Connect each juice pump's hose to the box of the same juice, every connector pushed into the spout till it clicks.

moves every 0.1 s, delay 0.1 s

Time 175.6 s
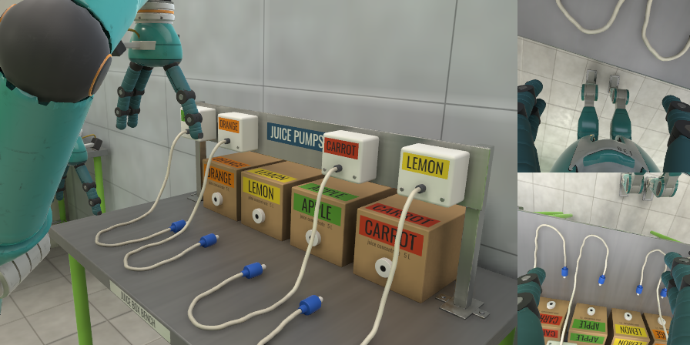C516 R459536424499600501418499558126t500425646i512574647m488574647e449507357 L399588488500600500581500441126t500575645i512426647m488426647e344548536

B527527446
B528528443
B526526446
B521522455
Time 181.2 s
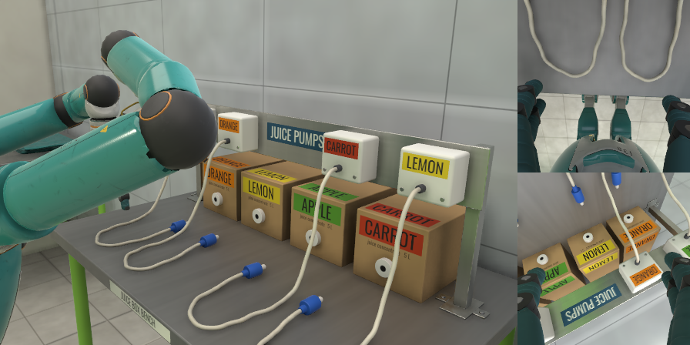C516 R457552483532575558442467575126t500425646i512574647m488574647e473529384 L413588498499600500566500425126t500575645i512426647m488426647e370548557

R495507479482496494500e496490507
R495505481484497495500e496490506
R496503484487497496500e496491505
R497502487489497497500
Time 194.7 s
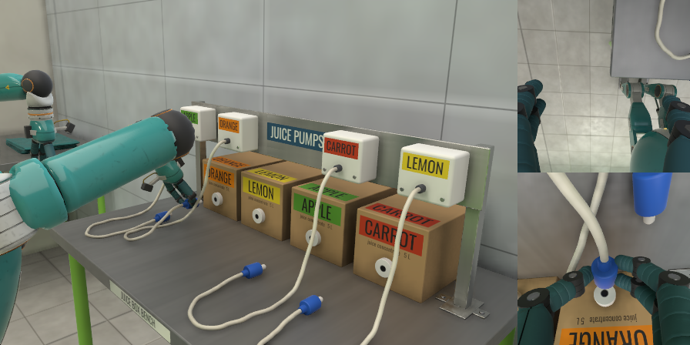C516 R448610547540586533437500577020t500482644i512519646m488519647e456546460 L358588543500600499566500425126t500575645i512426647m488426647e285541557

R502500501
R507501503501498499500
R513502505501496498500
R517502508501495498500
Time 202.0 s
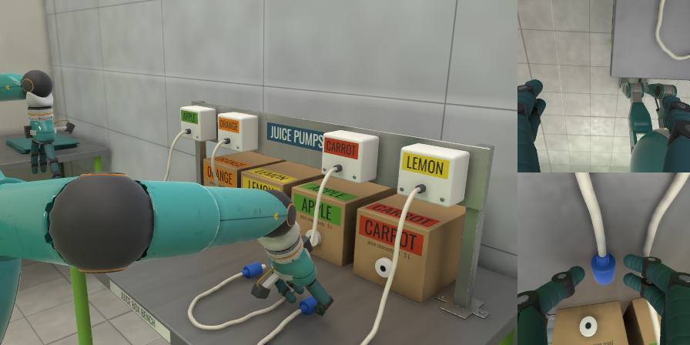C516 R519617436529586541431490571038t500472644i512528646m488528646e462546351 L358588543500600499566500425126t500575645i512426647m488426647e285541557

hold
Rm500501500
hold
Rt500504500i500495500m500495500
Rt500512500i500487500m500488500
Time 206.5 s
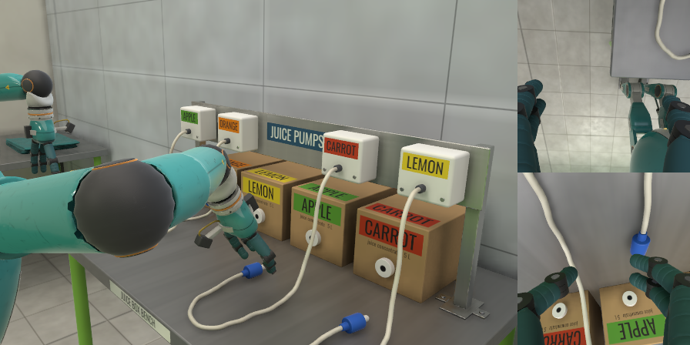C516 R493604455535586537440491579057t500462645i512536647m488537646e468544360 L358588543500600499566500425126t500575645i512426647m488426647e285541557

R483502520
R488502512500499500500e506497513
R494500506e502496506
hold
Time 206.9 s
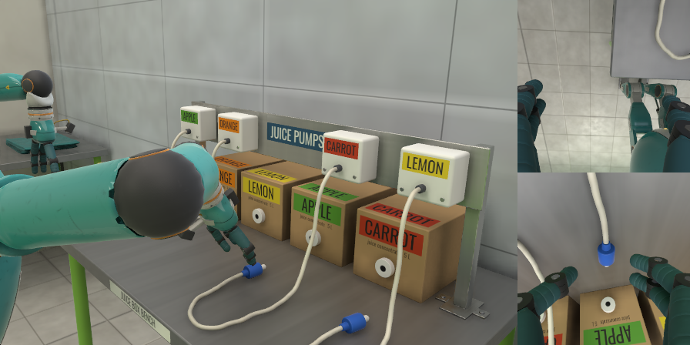C516 R486605462535586537439491579057t500462645i512536647m488537646e471543366 L358588543500600499566500425126t500575645i512426647m488426647e285541557

hold
hold
R503507503t500505500i500495500m500495500
R507515506500501500500
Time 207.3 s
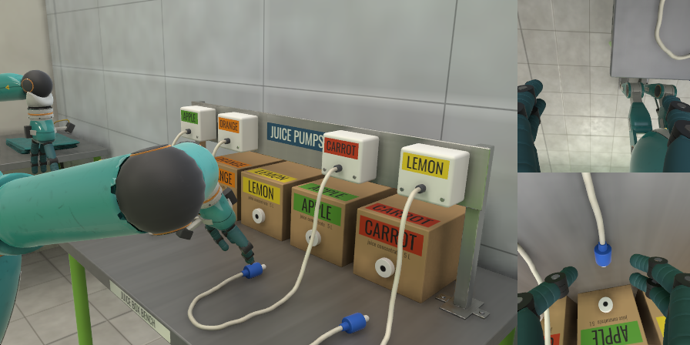C516 R486606463534586537439490579056t500463645i512536647m488536646e472543367 L358588543500600499566500425126t500575645i512426647m488426647e285541557

R510520509i500495500m500495500
R511522510500501500500t500503500m500498500
R509520508t500513497i500490498m500490498
R506516506t500504500i500496500m500497500
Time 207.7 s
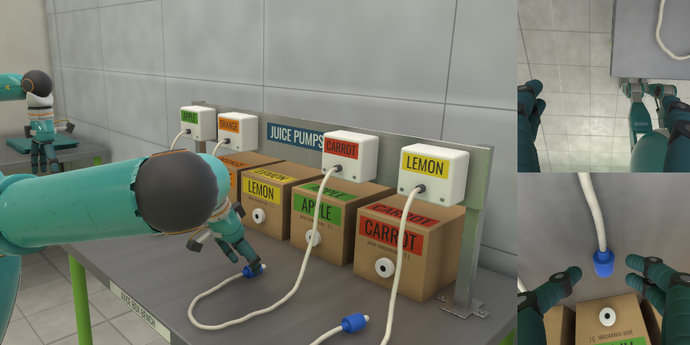C516 R490614467535586537440490580046t500468645i512531647m488532646e474545371 L358588543500600499566500425126t500575645i512426647m488426647e285541557

R505511505t500513497i500489498m500489498
R503508503t500495502i500504501m500503501
hold
hold
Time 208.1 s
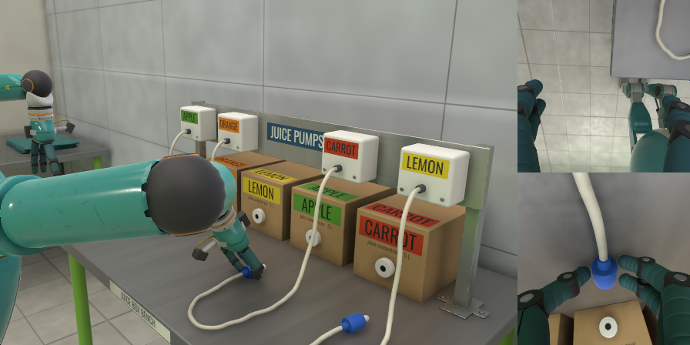C516 R492619469535586537440490580034t500475644i512525646m488526646e476547374 L358588543500600499566500425126t500575645i512426647m488426647e285541557

hold
Ri500501500
Rt500504500i500495500m500496500
Rt500512500i500488500m500488500
Rt500512500i500488500
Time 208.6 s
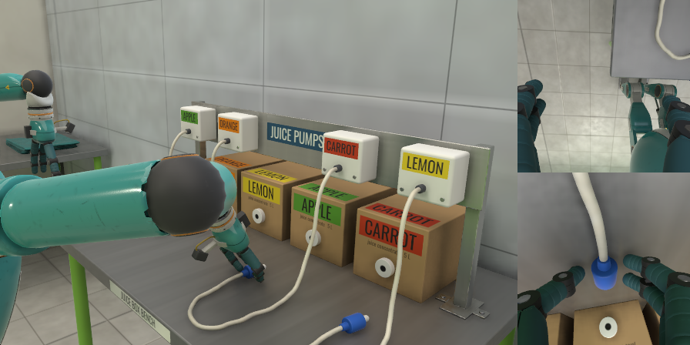C516 R492618469535586537440490580039t500472646i512528647m488528646e476547374 L358588543500600499566500425126t500575645i512426647m488426647e285541557

Rt500511500i500489500m500489500
Rt500508497i500494498m500494498
Rt500519491i500485494m500486494
Rt500530483i500476489m500477490
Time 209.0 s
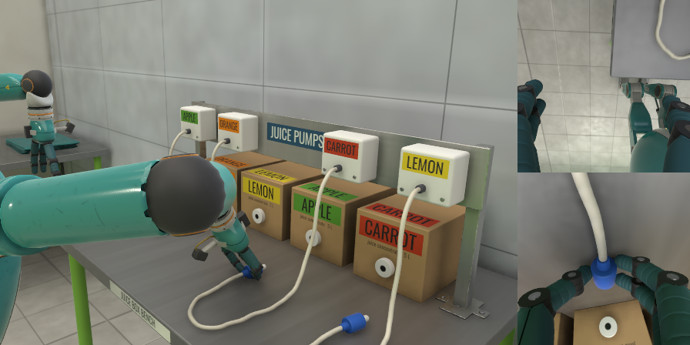C516 R492618469535586537440490580022t500481645i512519647m488519646e476547374 L358588543500600499566500425126t500575645i512426647m488426647e285541557

Rt500531482i500475488m500476489
R500499501t500531483i500474488m500475489
R500491501i500473488m500474489
R500480500t500530484
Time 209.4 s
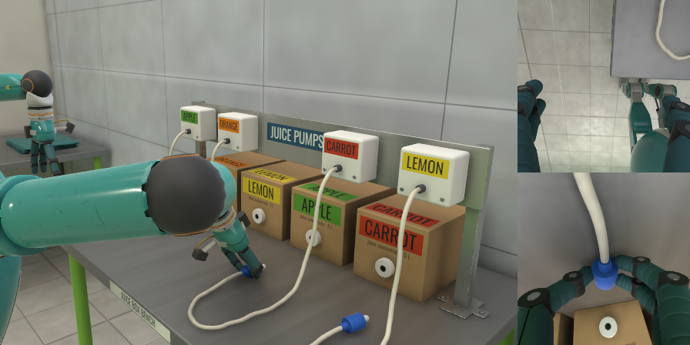C516 R492617469535586537440490580020t500482644i512519647m488519646e476546374 L358588543500600499566500425126t500575645i512426647m488426647e285541557

R501468498
R504461494
R513462483499499499500
R523469472498498498500
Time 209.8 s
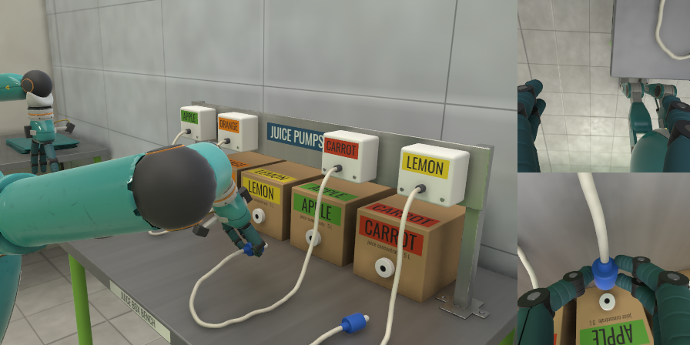C516 R495601465535586536440491579020t500482644i512519647m488519646e472543368 L358588543500600499566500425126t500575645i512426647m488426647e285541557

R530482465
R534494461499499499500
R536499459499498498500
R536500460498498497500
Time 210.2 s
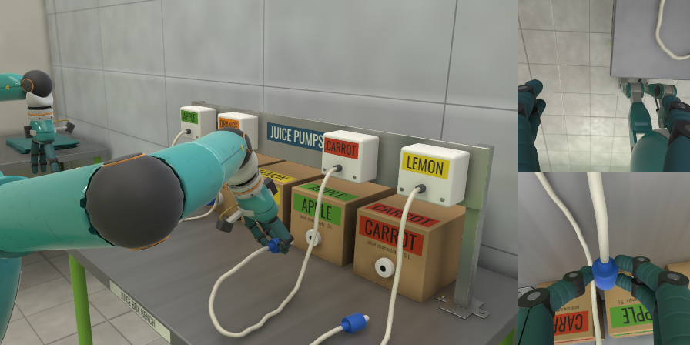C516 R507597451536586536438494578020t500482644i512519647m488519646e467543358 L358588543500600499566500425126t500575645i512426647m488426647e285541556

R537502462
R540506468498499498500
R543514484498498498500
R543521501499499498500
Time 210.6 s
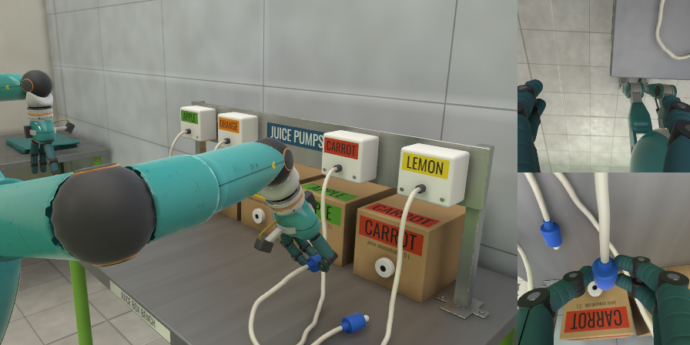C516 R527600436538586534435498576020t500482644i512519647m488519646e463544353 L358588543500600499566500425126t500575645i512426647m488426647e285541556

R536522513499499498500
R527520518e518502527
R519515516
R513508512
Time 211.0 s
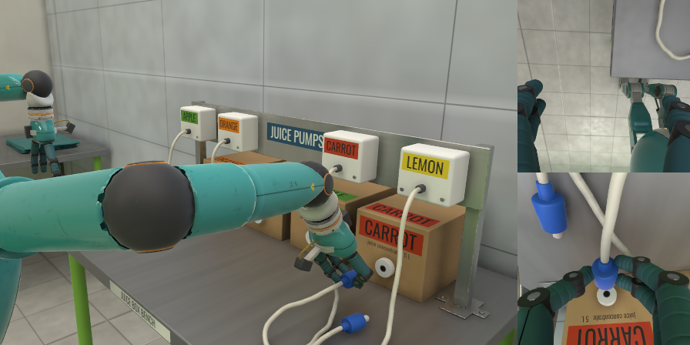C516 R540608442538586534435499576020t500482644i512519647m488519646e471546363 L358588543500600499566500425126t500575645i512426647m488426647e285541557

R505506505
R501501502500500499500
hold
hold
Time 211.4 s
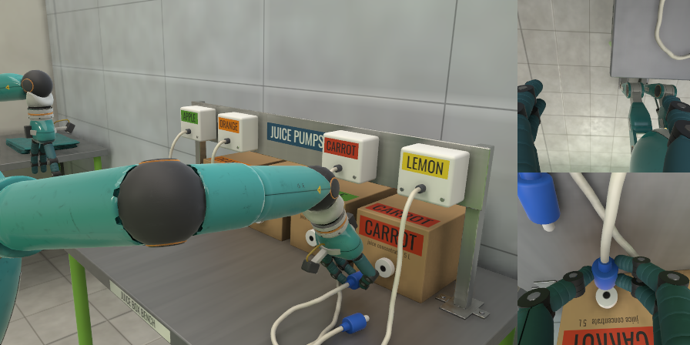C516 R542610443539586534435500576020t500482644i512519647m488519646e472546365 L358588543500600499566500425126t500575645i512426647m488426647e285541557

R506500504500499500500
R513501509500497499500
R517502512501497499500
R517502513501497499500
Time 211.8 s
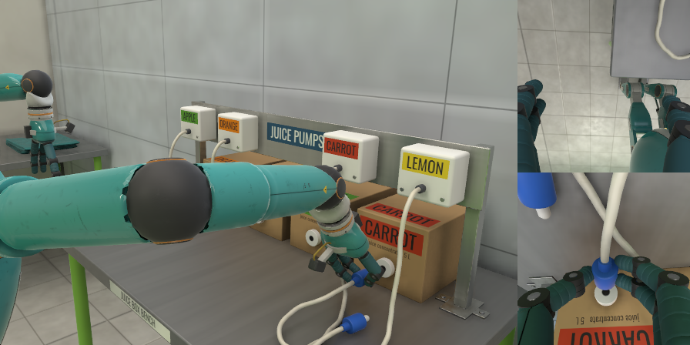C516 R545610446539585535433500574020t500482644i512519647m488519646e473546368 L358588543500600499566500425126t500575645i512426647m488426647e285541557

R513501511
R509499508
R508499506
R508500507
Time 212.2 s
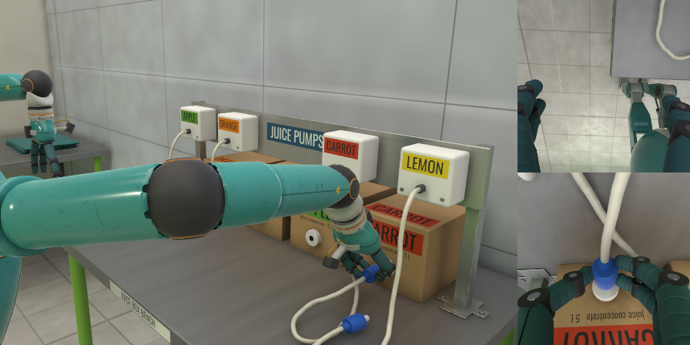C516 R551610450538585537431500572020t500482644i512519647m488519646e476548374 L358588543500600499566500425126t500575645i512426647m488426647e285541557

hold
R502499502
hold
hold
R506500505
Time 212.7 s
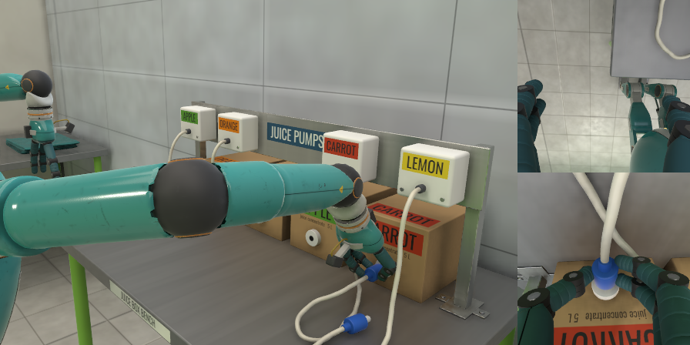C516 R552611452538585536431500572020t500482644i512519647m488519646e477548376 L358588543500600499566500425126t500575645i512426647m488426647e285541557

R510501509
R512502511
R513501512
R512502510
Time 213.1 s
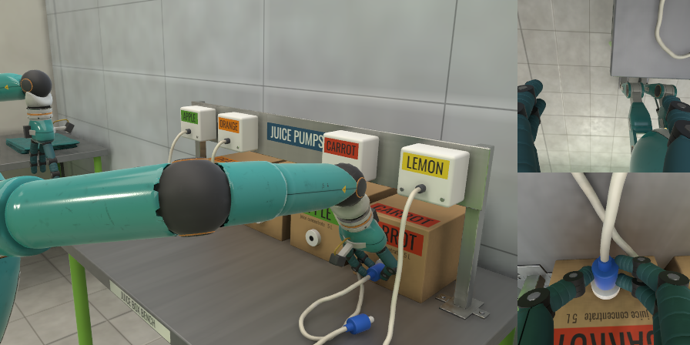C516 R554611453538585536431500572020t500483644i512519646m488519646e479550381 L357588542500600500566500425126t500575645i512426647m488426647e285541557

R509502508
R504501503
R499499499
R498499499
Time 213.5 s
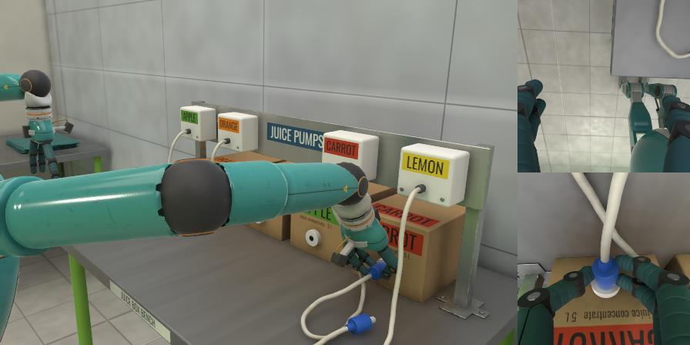C516 R554611453538585536431500572020t500483644i512519647m488519646e478549379 L357588543500600499566500425126t500575645i512426647m488426647e285541557

hold
hold
R499499500
R498499499
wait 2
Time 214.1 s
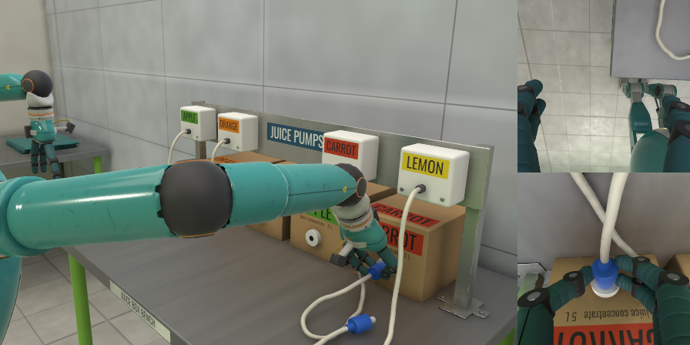C516 R554611453538585537431500572020t500482644i512519647m488519646e478549378 L358588543500600499566500425126t500575645i512426647m488426647e285541557

R500500500i500474489m500475489e499495502
R500499500t500519491i500484494m500485494e500495503
R498495498t500498499i500503499m500503499e499499497
R494490494t500482501i500516500m500516500e496497490
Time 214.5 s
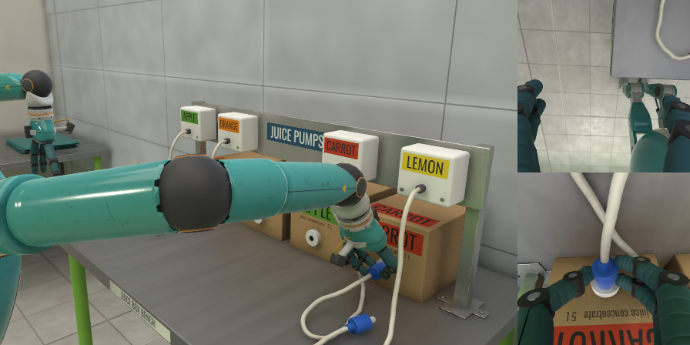C516 R554610453538585537431500572022t500481644i512520647m488520646e478548379 L358588543500600499566500425126t500575645i512426647m488426647e285541556

R489483489t500479501i500518500m500519500
R485480484500500501500t500482501i500516500
R482480479501502502500t500492500i500507500m500507500
R478480474501503503500t500499500i500502500
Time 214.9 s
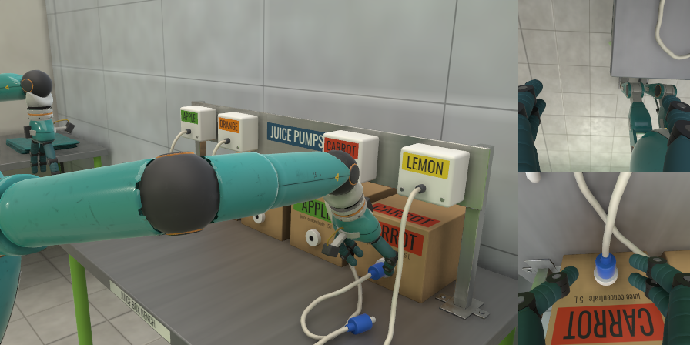C516 R548602446538585537432499573059t500461645i512538647m488537646e474545369 L358588543500600499566500425126t500575645i512426647m488426647e285541557

R474483468501504503500i500499500
R472486464502504503500
R473495460502504504500
R476503460502504504500
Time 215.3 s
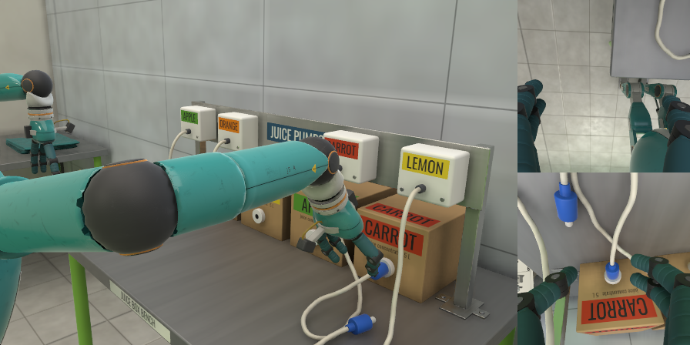C516 R536596431537586536437494578058t500462645i512537647m488537646e463544353 L358588543500600499566500425126t500575645i512426647m488426647e285541556

R483512465501504503500
R491517472501503502500
R496517480501502502500
R499513488500502502500
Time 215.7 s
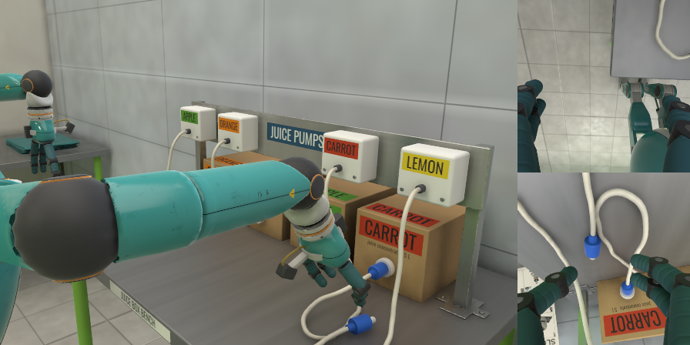C516 R531602418536586536441491580058t500462645i512537647m488537646e455545344 L358588543500600499566500425126t500575645i512426647m488426647e285541556

R500508494
hold
hold
hold
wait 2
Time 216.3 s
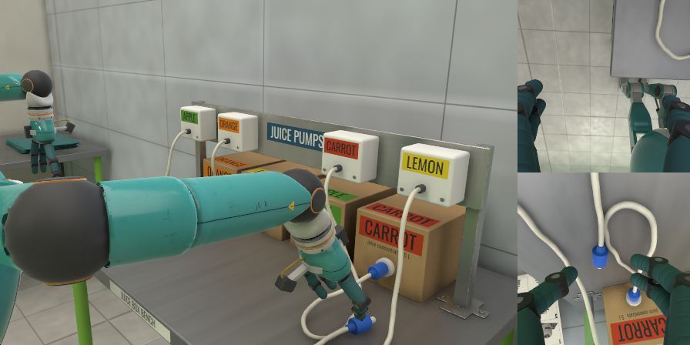C516 R531604416535587535442491581058t500462645i512537647m488537646e454545344 L358588543500600499566500425126t500575645i512426647m488426647e285541557

R500499501
hold
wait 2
R505507503500503500500t500505500i500495500m500495500
R510514505501506499500
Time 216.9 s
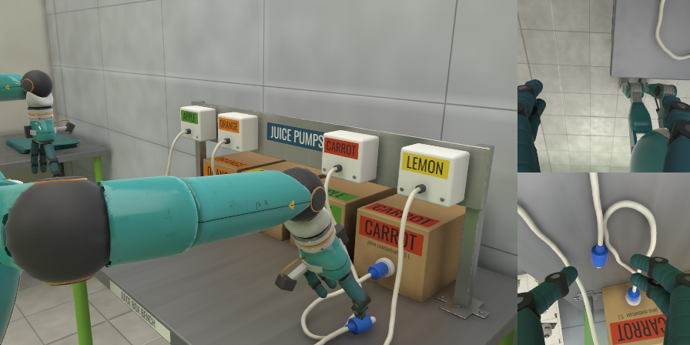C516 R531604417536587535443490581058t500462645i512537647m488537646e455545345 L358588543500600499566500425126t500575645i512426647m488426647e285541557

R512520507500507499500t500505500i500495500
R513523508500508500500t500504500i500496500m500496500
R511521508500506500500t500508499i500494499m500494500
R508517507t500501500i500498500m500497500
